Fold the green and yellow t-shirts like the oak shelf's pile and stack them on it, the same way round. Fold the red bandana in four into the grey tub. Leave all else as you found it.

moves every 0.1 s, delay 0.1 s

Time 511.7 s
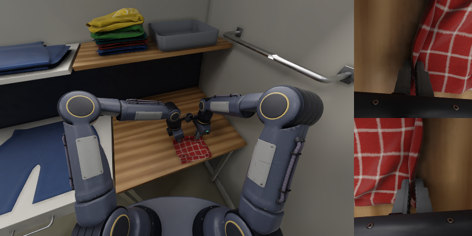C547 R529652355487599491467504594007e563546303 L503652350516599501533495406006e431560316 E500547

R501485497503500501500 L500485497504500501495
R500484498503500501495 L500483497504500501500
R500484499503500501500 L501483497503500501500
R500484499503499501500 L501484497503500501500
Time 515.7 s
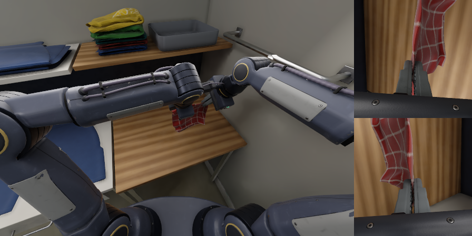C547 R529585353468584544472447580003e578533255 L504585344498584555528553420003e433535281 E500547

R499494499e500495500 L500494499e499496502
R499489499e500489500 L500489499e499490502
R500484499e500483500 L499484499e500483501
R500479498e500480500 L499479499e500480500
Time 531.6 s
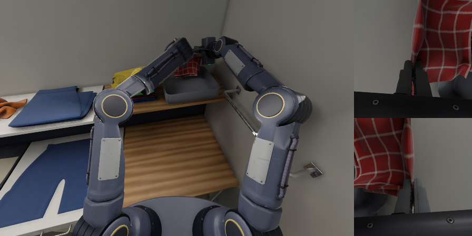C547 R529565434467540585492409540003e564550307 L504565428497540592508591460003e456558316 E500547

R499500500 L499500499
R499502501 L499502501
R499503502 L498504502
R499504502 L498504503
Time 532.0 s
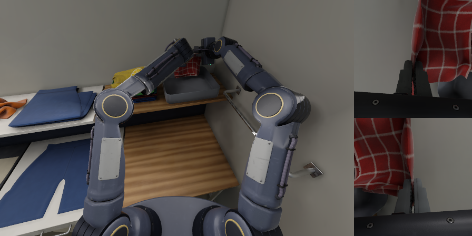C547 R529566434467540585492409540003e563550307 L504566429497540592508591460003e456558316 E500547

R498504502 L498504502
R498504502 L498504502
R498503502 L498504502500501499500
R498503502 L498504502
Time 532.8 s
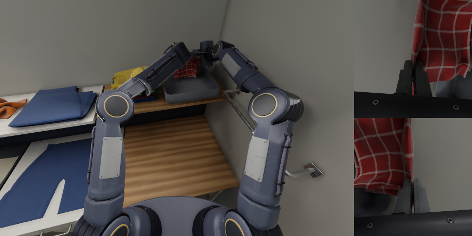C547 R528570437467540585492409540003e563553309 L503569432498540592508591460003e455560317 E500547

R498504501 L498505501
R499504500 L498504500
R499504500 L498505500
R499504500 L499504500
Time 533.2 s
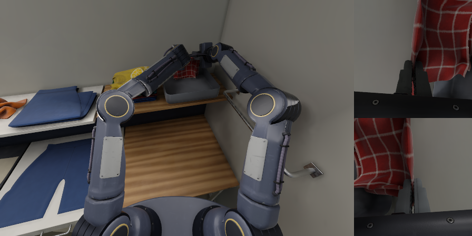C547 R528572438467540585492409540003e563554310 L502572433498540592508591460003e455560318 E500547

R499505500 L499505500
R499506499 L499505499
R499505498 L499505498
R500504496499500499500 L499504496499500500500
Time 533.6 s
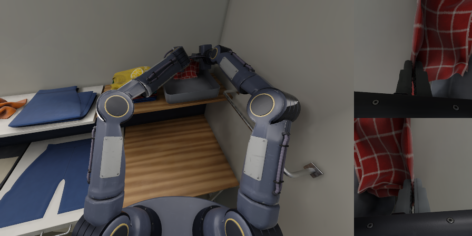C547 R527575438467540585492409540003e563554311 L502574433498540592508591460003e454561318 E500547

R501503494498500499500 L500504494498500499500
R501502493 L501502493498500499500
R501501493499500500500 L501501493498500500500
R501501493499500500500 L501501492
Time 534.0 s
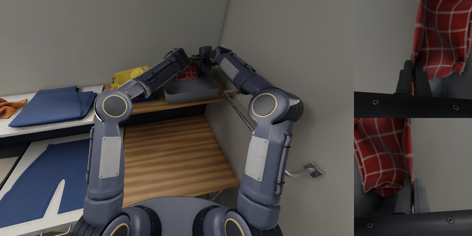C547 R528576436467542584491410542003e563553310 L502576431499542591509590458003e454560318 E500547

R501501492498500500500 L501501492499500500500
R501501492 L500501493499500500500
R500500493499500499500 L500501493499500499500
R500501493 L501501493499500499500e497502501
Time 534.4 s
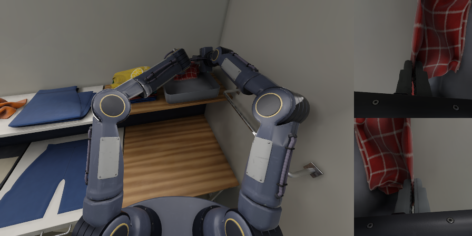C547 R528577434467544584491411544003e564552308 L503577429499544590509589456003e453559317 E500547

R500500493499500500500 L501500493499500500500
R501500493 L501501492499500500500
R501500492499500500500 L501500492499500500500
R501501492 L500500493
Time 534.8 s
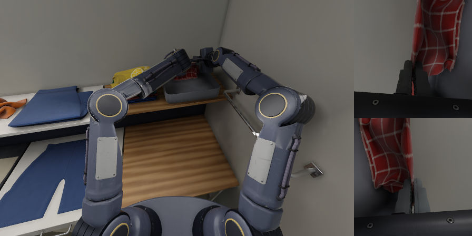C547 R529577432467545583491411545003e565550306 L503577427499545589509589455003e451558316 E500547

R501501493499500499500 L501501493499500500500
R501502493 L500501493499500500500
R500501493499500500500 L500501493499500499500
R500501493499500500500 L500501492499500499500
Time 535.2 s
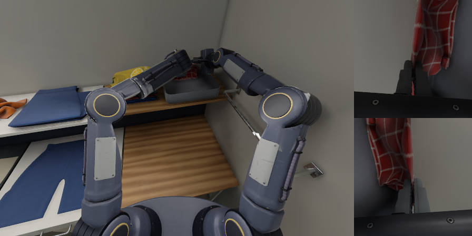C547 R529578429468547582490412546003e566549304 L504578424499547588509588453003e451557315 E500547

R501501493497500499500 L501502492497500500500
R501502492496500499500 L501502493496500500500
R500502492495500499500 L502502493495500499500
R500503493495500499500 L501503493495500498500
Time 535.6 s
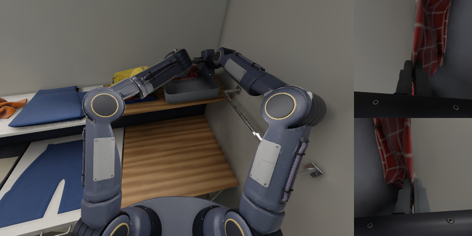C547 R530579427468551580490414550003e566547303 L504579422499551586510586450003e450556315 E500547

R500503493495500499500 L501503493495500499500
R501503493495500499500 L500504493495500499500
R501503493495500499500 L501504493495500499500
R501503493495500499500 L500504493495500499500
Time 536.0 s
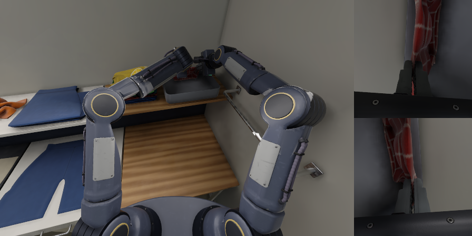C547 R530581424469557576488418556003e565547302 L505581419500557582511582443003e450556315 E500547

R500504493495500499500 L500503493495500499500
R500504493495500499500 L500503493495500499500
R500504493495500499500 L500504493495500499500
R501504494496500499500 L501504493495500499500
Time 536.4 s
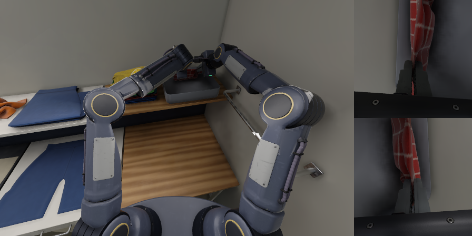C547 R531583422470563572487423562003e565547303 L505582417501563578513577437003e450557315 E500547

R501504494496500499500 L501504493495500499500
R501504493495500499500 L501504493495500499500
R500504493495500499500 L500504494495500499500
R500504493495500499500 L500504494495500499500
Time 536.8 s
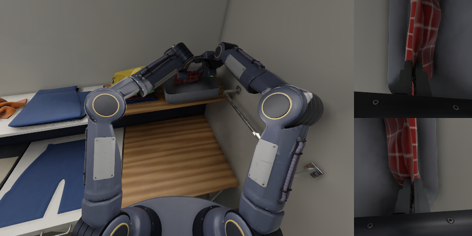C547 R531585420470568567487427567003e564547303 L506585415502568573514572432003e451557316 E500547

R500504494495500499500 L500504493495500499500
R501504494495500499500 L501504493495500499500
R501505493495500498500 L501505493495500499500
R501504493495500498500 L501505493495500499500
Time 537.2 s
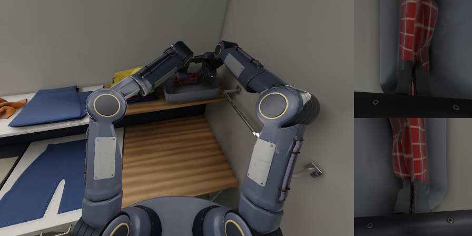C547 R531587418472573562485433572003e563548304 L506586413503573568515567427003e451558316 E500547

R500504493495500499500 L500504493495500499500
R500504494495500499500 L500504494495500499500
R501505494495500499500 L501505494495500499500
R501505494495500499500 L501505494495500499500
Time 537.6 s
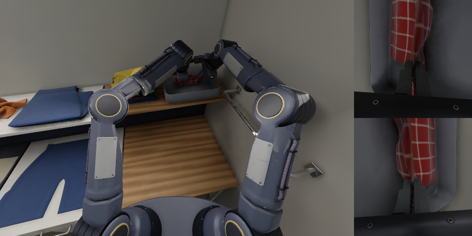C547 R532589416473578557484438577003e562548305 L507589410504578562515561422003e452559317 E500547

R501505493495500499500 L500504494495500499500
R500504493495500499500 L500504493495500498500
R500504494495500499500 L500505493495500499500
R500505494495500499500 L500505494495500499500
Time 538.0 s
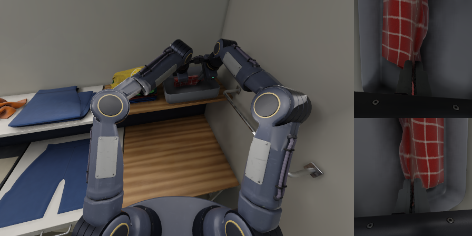C547 R532591413474582551483444581003e561549306 L507591408505582557517555418003e453560318 E500547

R501505494495500499500 L501505494495500499500
R501505494495500499500 L501505494495500499500
R500505494494500499500 L500505494495500499500
R500505494495500499500 L500505494495500499500
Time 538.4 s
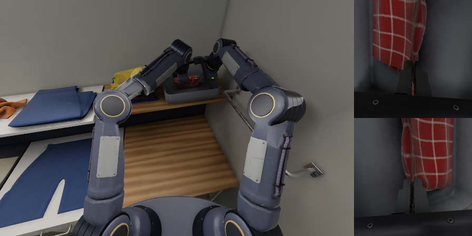C547 R533594412475586545483451585003e561550308 L508593406506586550517549414003e454561319 E500547

R500504494495500499500 L500505494495500499500
R500505494495500499500 L501505494495500499500
R500503496 L500502496496500499500
hold
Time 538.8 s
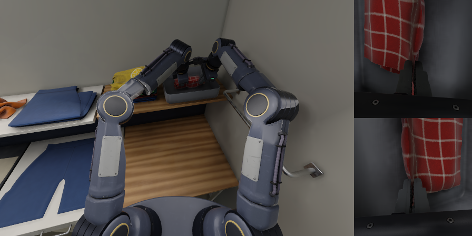C547 R533596410476589538482457589003e559552310 L508596405507589544518542411003e455563320 E500547

R500499498 L500499498
hold
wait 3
R500498498
hold
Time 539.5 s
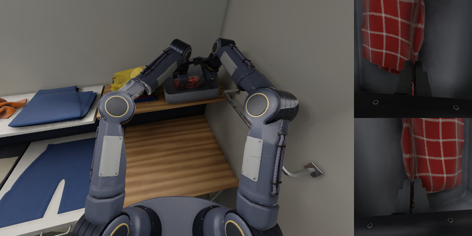C547 R533596410476589538482457589003e559552310 L508596404508590543518542411003e455563320 E500547

hold
hold
R500500498 L499500498
R501502494498500499500 L500502495499500500500
R502504491496500499500 L502504491497500499500
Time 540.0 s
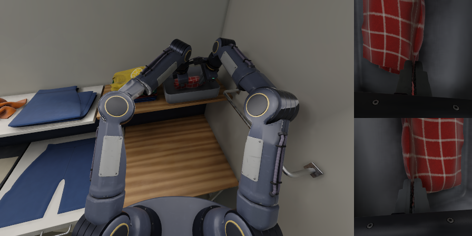C547 R533596409476589538482457589003e559552310 L508596404508590543518542411003e455563320 E500547

R502505490496500499500 L503505490496500499500
R502505490496500499500 L502505490496500499500
R502504491495500499500 L502504491496500500500
R502503492495500499500 L501502492496500500500
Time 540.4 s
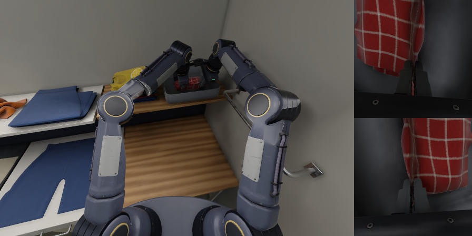C547 R534598406478592533482462591003e560552309 L509598401509592539518537409003e454563320 E500547

R501503494496500499500 L501502494496500499500
R501501495496500499510 L501502495496500499510
R500500496497500499506 L500501497498500500506
hold
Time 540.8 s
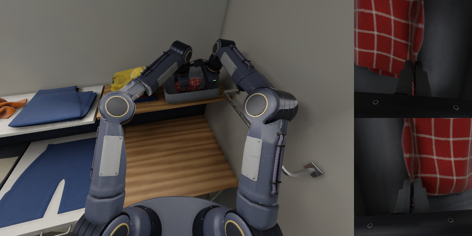C547 R535599404479594528481468593003e559553311 L510599399509593535519532407003e456564321 E500547

L499499498
hold
L499499498500500499497
hold
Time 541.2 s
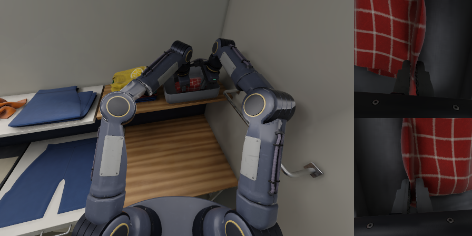C547 R535599404479594526481470593008e559553311 L510599399509594533518531407008e456564321 E500547

L499499499500500500505
hold
L500499498
hold
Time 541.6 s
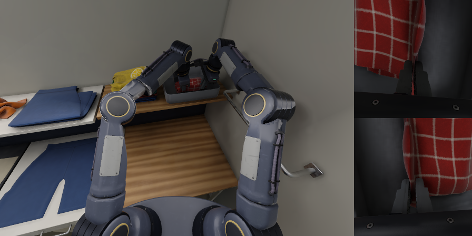C547 R535599404479594526481470593008e559553311 L510599399509594533519531407003e456564321 E500547

hold
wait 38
R500499499501500500507 L499499499500500500508
hold
R500499498 L500499498
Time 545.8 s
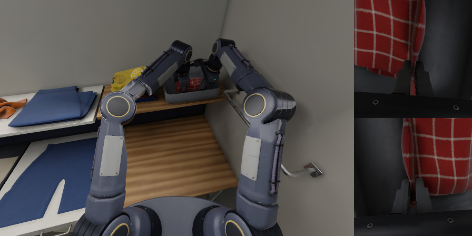C547 R535599404479594527481469593008e559553311 L510599399509594533519531407007e456564321 E500547

R499499498
hold
hold
R499499498500500500508 L499499499500500500508
hold
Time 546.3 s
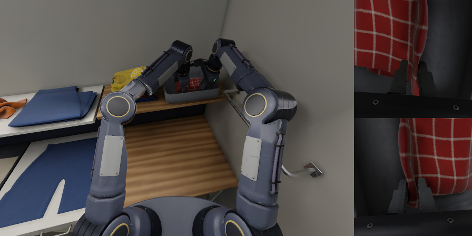C547 R535599404479594527481469593015e559553311 L510599399509594533519531407015e456564321 E500547

R500498498500500500507 L499499498500500500507
L500498497
R500497498
R500497497 L500497497501500500500
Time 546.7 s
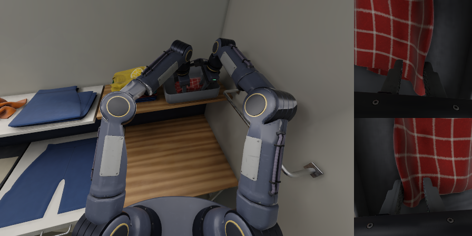C547 R535599404479594527481469593030e559553310 L510599399509594533519531407030e456564321 E500547

R500496496501500500500 L499496496502500500500
R500495494502500500500 L500494495e496499499
R500493493 L500493494502500500500e497499500
R500492494502500501500e499494494 L500493493e498498499
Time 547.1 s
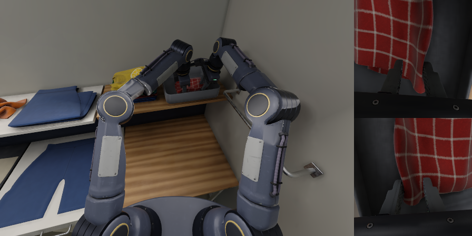C547 R535597403479594528481468593030e560551309 L510597398509593535518533407030e455563320 E500547

R500491494 L500491493502500501500
R501488494503500501500 L500489494503500501500
R501487494504500501500 L501486495504500501500
R501482495505500501500 L500482495505500501500
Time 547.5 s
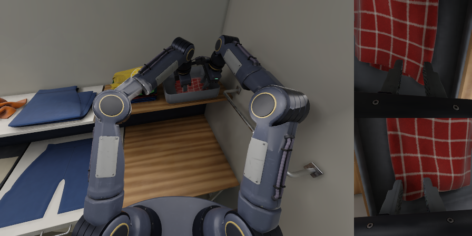C547 R536594401478593531482465592030e560548305 L510594396508592538518536408030e454561318 E500547

R500479496505500500500 L500480495505500501500
R500477496505500500500 L500477496505500500500
R499477496504500501500 L500477496504500500500
R500484497 L500484497
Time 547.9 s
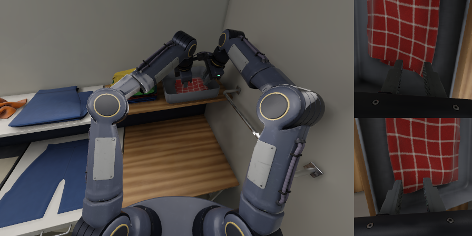C547 R536586399477590537482459589030e562545301 L511586394507590544518542411030e453557315 E500547

L500493498501500501500
hold
R499500499501500500500 L499500499
hold
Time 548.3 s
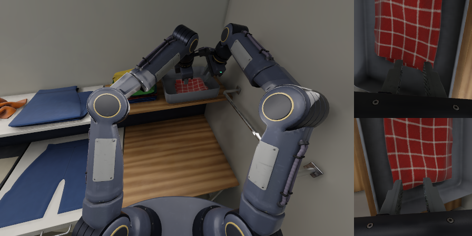C547 R536582399476589539482457589030e562544300 L511582394507589546517544412030e455556314 E500547

hold
hold
hold
R499499498 L499499498 B501500500
R498499495 L498499495 B503499500
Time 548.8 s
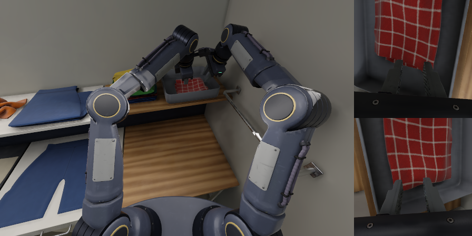C547 R536582399476589539482456588030e562544299 L511582394507589546517544412030e454556314 E500547

R497499492 L497499492 B507497500
R496499489 L496500489 B510496500
R495500488 L495500487 B512495500
R495499487 L494500487 B512495500
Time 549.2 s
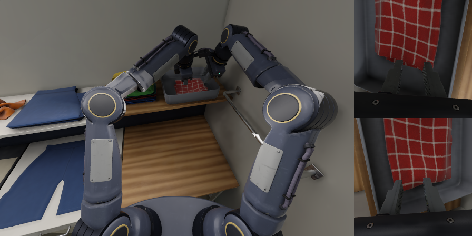C547 R535582397476589539482456588030e563542298 L510582392507589546517544412030e452554314 E500547

R495498486 L495499486 B512496500
R496499488 L496499488 B510497500
R496500491 L496499491 B508497500
hold
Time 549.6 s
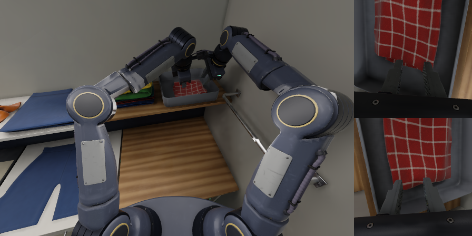C547 R533582392476589539482456588030e563540292 L508582387507589546517544412030e447551310 E500547

hold
R499499498
hold
hold
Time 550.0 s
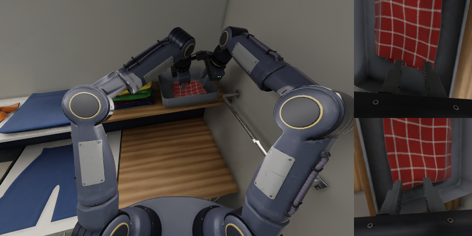C547 R533582391476589539482456588030e564539291 L507582386507589546517544412030e446551310 E500547

hold
hold
hold
R500505499496500499503 L500505499496500499504
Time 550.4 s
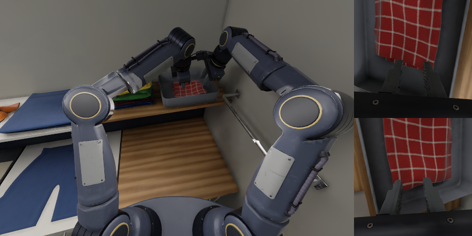C547 R533582391476589539482456588030e564539291 L507582386507589546517544412030e446551310 E500547

R500511500491500498507 L501510500491500498507
R501514502489500497500 L501514502489500498500
R501514501489500497510 L501513501489500498503
R501513499489500498500 L500513499489500498500
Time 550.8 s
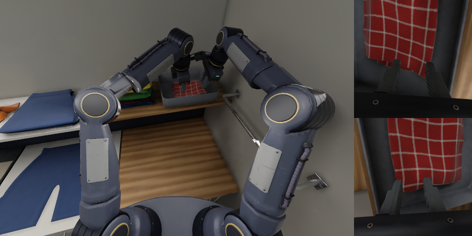C547 R533587392479594528481468593038e561542297 L508587387509593535518533407040e449554313 E500547

R500512499490501498500 L500512498489500498500
R500512499491500498500 L500513499490500498500
R499512499492500498500 L500512498492500498500
R500512498492500498500 L499512498493500499500
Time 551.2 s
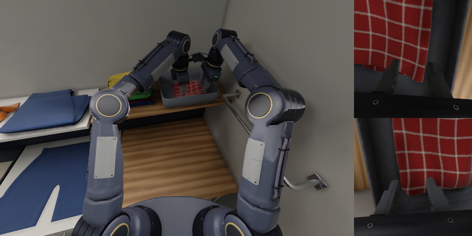C547 R533592392482597516481481596040e557548306 L508592387511597521519519404040e453560318 E500547

R500512498492500498503 L499512498492500499503
R500512498492500498500 L500512498492500499500
R500512498493500499500 L500511498493500498500
R500507498495500499500 L500507498495500499500
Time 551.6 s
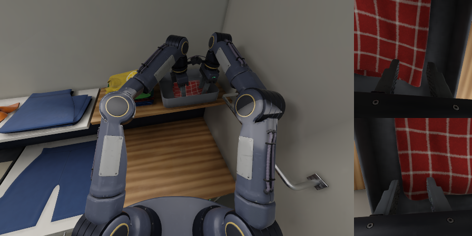C547 R533597392484599503480494598040e554555312 L508598386513599509519507402043e456564320 E500547

hold
R499499498 L500500498500500500500
L499499498
hold
